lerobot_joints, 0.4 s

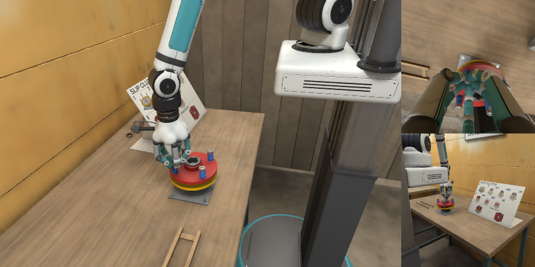R joints -39 45 111 1 24 167, 429 303 125, -1 0 -100, -61 -79 0, 11, tips 0 -16 147, 13 -5 145, 9 9 146, -6 12 146, -15 -1 146. Torso joints 893. Base. Camera 146 864 591, 28 -81 -51, -95 -30 -4
{"j1.pos": -39.1, "j2.pos": 45.1, "j3.pos": 111.0, "j4.pos": 0.6, "j5.pos": 24.1, "j6.pos": 166.5, "grip.pos": 7, "thumb_x.pos": 0.0, "thumb_y.pos": -15.9, "thumb_z.pos": 146.7, "index_x.pos": 13.1, "index_y.pos": -5.2, "index_z.pos": 145.3, "middle_x.pos": 9.0, "middle_y.pos": 8.6, "middle_z.pos": 146.3, "ring_x.pos": -5.9, "ring_y.pos": 11.5, "ring_z.pos": 146.0, "little_x.pos": -14.8, "little_y.pos": -1.3, "little_z.pos": 146.5, "t1.pos": 893.0, "forward.pos": 0.0, "left.pos": 0.0, "turn_left.pos": 0.0}

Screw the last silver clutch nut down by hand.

{"j1.pos": -39.2, "j2.pos": 45.1, "j3.pos": 111.0, "j4.pos": 0.5, "j5.pos": 24.1, "j6.pos": 166.4, "grip.pos": 11, "thumb_x.pos": 0.0, "thumb_y.pos": -19.3, "thumb_z.pos": 147.2, "index_x.pos": 16.2, "index_y.pos": -6.7, "index_z.pos": 145.8, "middle_x.pos": 10.4, "middle_y.pos": 10.5, "middle_z.pos": 145.8, "ring_x.pos": -7.2, "ring_y.pos": 14.6, "ring_z.pos": 146.7, "little_x.pos": -17.5, "little_y.pos": -2.0, "little_z.pos": 147.0, "t1.pos": 893.0, "forward.pos": 0.0, "left.pos": -0.1, "turn_left.pos": 0.0}
